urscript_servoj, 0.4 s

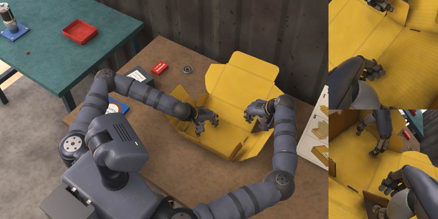R joints 86 29 -82 59 115 -70 -69, 655 -125 85, 14 0 -99, -3 100 0, 30, tips 15 24 124, 21 70 125, 4 69 125, -12 70 122, -28 73 109. L joints 91 31 -104 106 50 -61 73, 555 44 18, 2 -1 -100, -96 29 -2, 68, tips 14 -5 125, 21 -88 126, 4 -88 125, -12 -89 122, -27 -90 109. Torso joints 557. Base. Camera -245 -552 1370, 44 46 -77, 64 -77 -9
servoj([1.5070, 0.5010, -1.4339, 1.0285, 1.9994, -1.2299, -1.1998]) # right
rq_move(175) # right
set_thumb([0.015, 0.024, 0.124]) # right
set_index([0.021, 0.070, 0.125]) # right
set_middle([0.004, 0.069, 0.125]) # right
set_ring([-0.012, 0.070, 0.122]) # right
set_little([-0.028, 0.073, 0.109]) # right
servoj([1.5934, 0.5378, -1.8118, 1.8562, 0.8732, -1.0612, 1.2729]) # left
rq_move(74) # left
set_thumb([0.014, -0.005, 0.125]) # left
set_index([0.021, -0.088, 0.126]) # left
set_middle([0.004, -0.088, 0.125]) # left
set_ring([-0.012, -0.089, 0.122]) # left
set_little([-0.027, -0.090, 0.109]) # left
set_torso([0.557])
set_base([0.000, 0.000, 0.0000])

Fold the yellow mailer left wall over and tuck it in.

servoj([1.5070, 0.4922, -1.4333, 1.0103, 2.0017, -1.2355, -1.2075]) # right
rq_move(208) # right
set_thumb([0.015, 0.030, 0.124]) # right
set_index([0.021, 0.062, 0.125]) # right
set_middle([0.004, 0.061, 0.126]) # right
set_ring([-0.012, 0.062, 0.122]) # right
set_little([-0.028, 0.065, 0.109]) # right
servoj([1.5612, 0.5401, -1.8302, 1.8650, 0.7957, -1.0516, 1.3171]) # left
rq_move(82) # left
set_thumb([0.021, -0.008, 0.125]) # left
set_index([0.021, -0.089, 0.126]) # left
set_torso([0.556])
set_base([0.000, 0.000, -0.0001])
